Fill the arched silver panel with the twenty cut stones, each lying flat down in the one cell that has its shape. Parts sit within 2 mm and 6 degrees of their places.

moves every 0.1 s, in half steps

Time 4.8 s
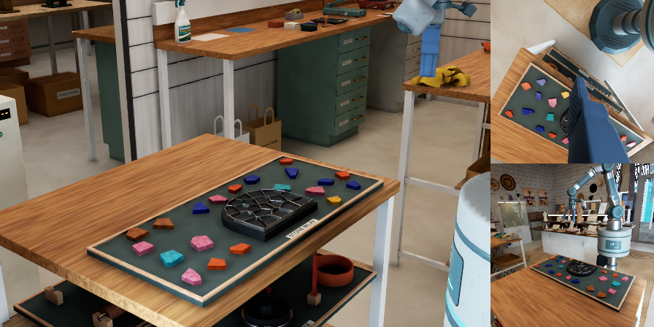C521 R596581585500600500470500404090e615468506

R501500497
B504497500
B516491500
B530482500
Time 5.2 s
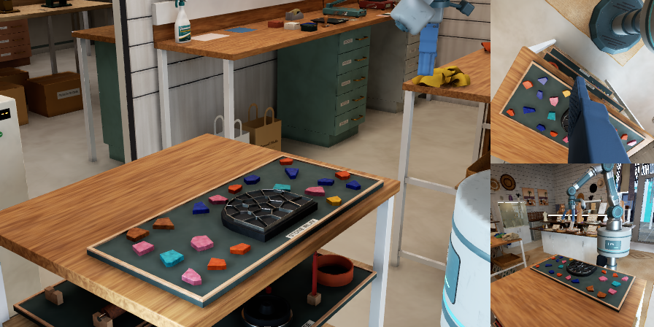C521 R594581587499600500470500404090e613469508

B540476500
B541475500
B536478500
R507498487 B524485500
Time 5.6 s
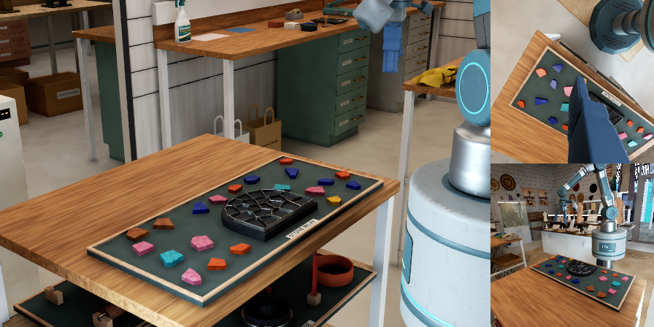C521 R579583605501600499470499404090e602468521

hold
hold
hold
hold
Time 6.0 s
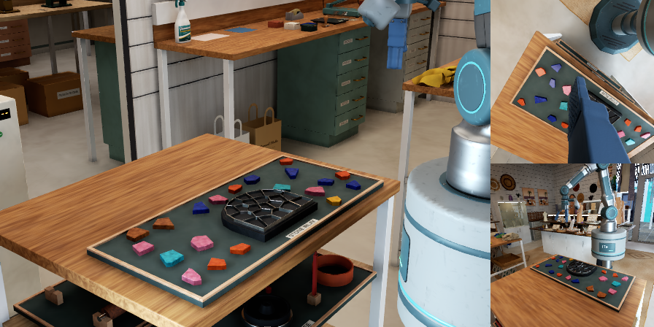C521 R581580601499600501470501405090e601467518

hold
hold
hold
hold
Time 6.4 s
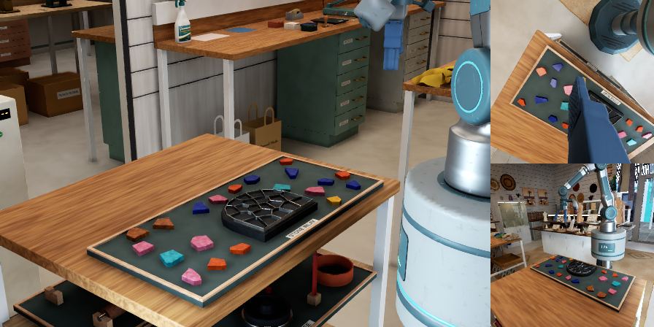C521 R580581603500600500470500404090e601467519

hold
hold
R501502497
R503506495
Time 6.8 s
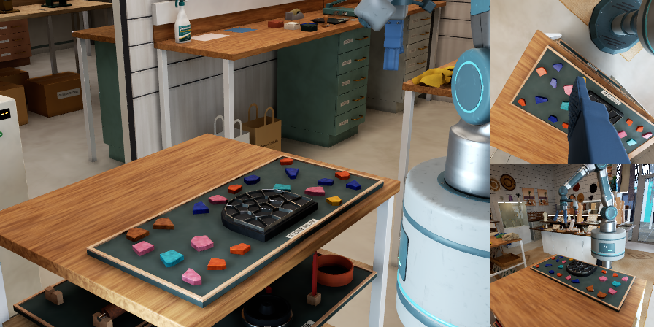C521 R580582603500600500470500404090e601467520

R503518495e491526532
R503532495e491542530
R501548496e491554532
R501554497e489554537
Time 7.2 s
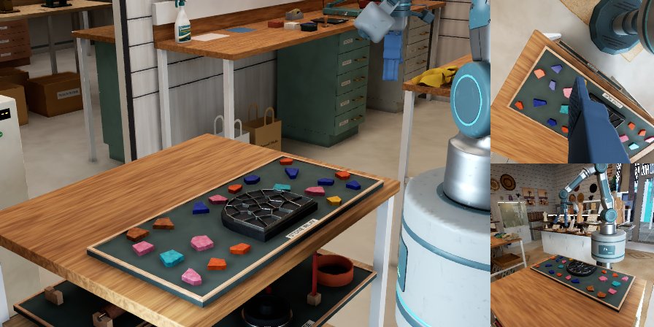C521 R580589603500600500470500404090e601473520

R501552497e490554536
R503548497e489554533
R503544497e491554530
R503544495e491554530
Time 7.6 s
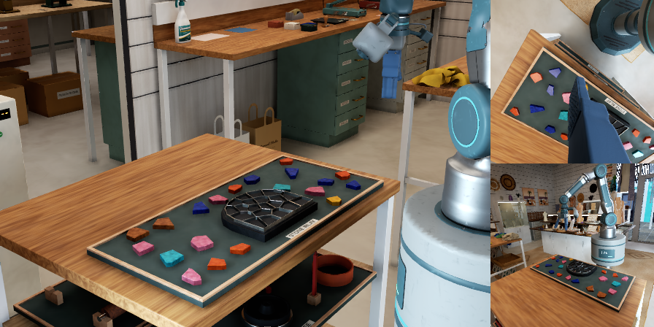C521 R580599603500600500470500404090e600482520

R501546497e491554530
R501546497e491554530
R501546497e491554530
R503546497e491554530
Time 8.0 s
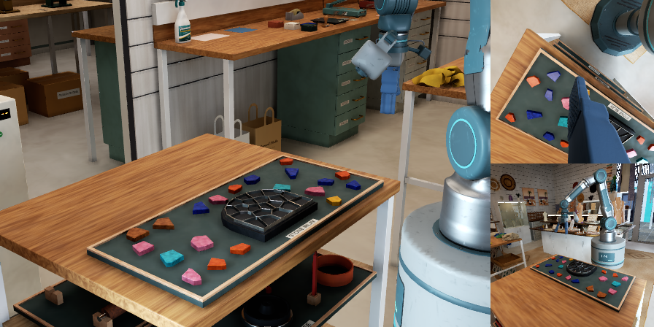C521 R580608603500600500470500404090e600491521

R503542495e492552528
R503532497e493550523
R501518497e493536523
hold
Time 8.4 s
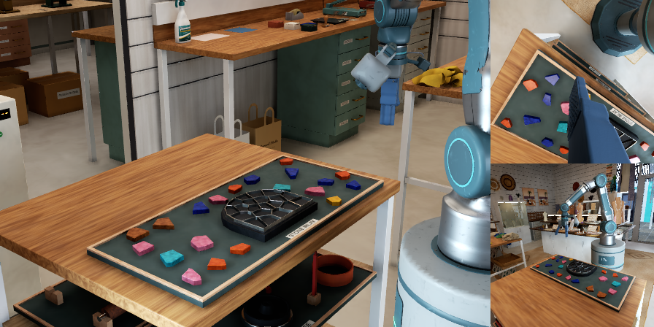C521 R580614603500600500470500404090e601500520

hold
hold
hold
hold
E503503
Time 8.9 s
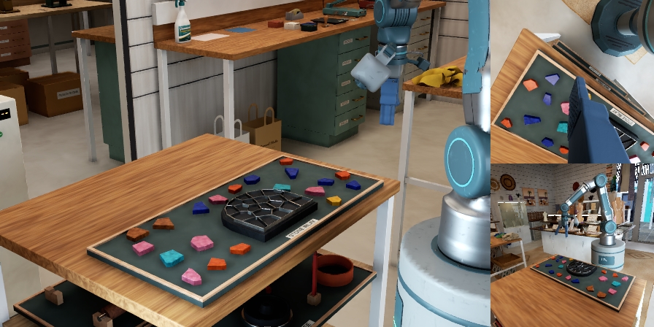C521 R580614603500600500470500404090e601500520

E518521
E542550
E567580
E580595
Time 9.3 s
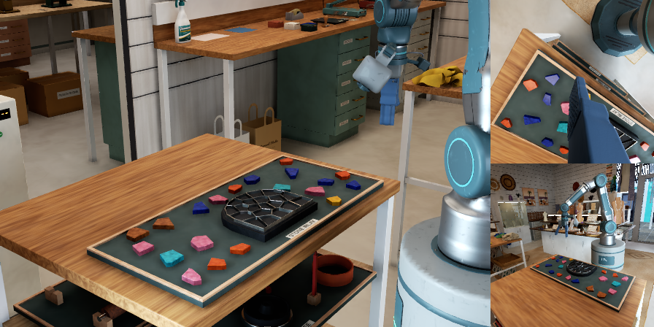C521 R580614603500600500470500404090e601500520

E573587
E550559
hold
hold
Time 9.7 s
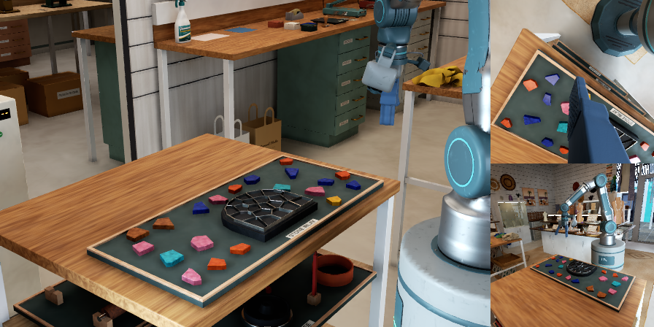C521 R580614603500600500470500404090e601500520

hold
hold
hold
hold
R490508509500514500460
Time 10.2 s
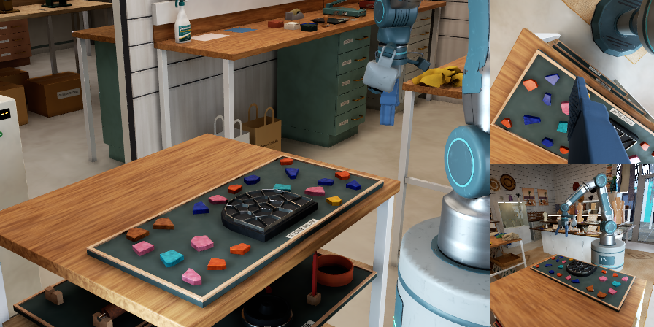C521 R580614603500600500470500404090e601500520

R475520527498532501460
R450536551496556501460
R432546570497576503500
R422554581498588504460
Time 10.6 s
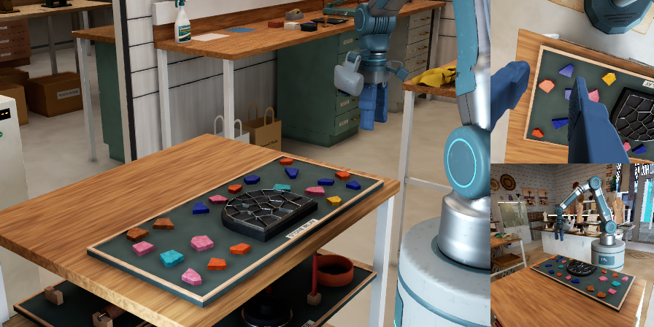C521 R571620612499600498439498421051e596504533

R422554582499590506500
R420554581500590506500
R420552582501590506500
R419552582502590505500
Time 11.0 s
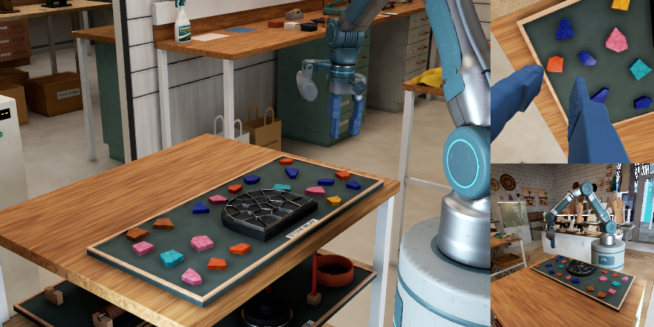C521 R552632632495600498402494481036e587515552

R422554585502590507500
R421554585505590507500
R423552585504590508500
R422552583506590507500
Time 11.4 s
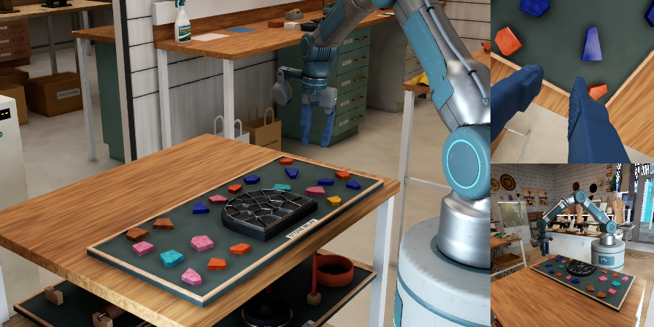C521 R536643649491600503410491543036e577529566

R425550582507588506500
R437544569508576505500
R452532551507558505500
R476516527506532503500
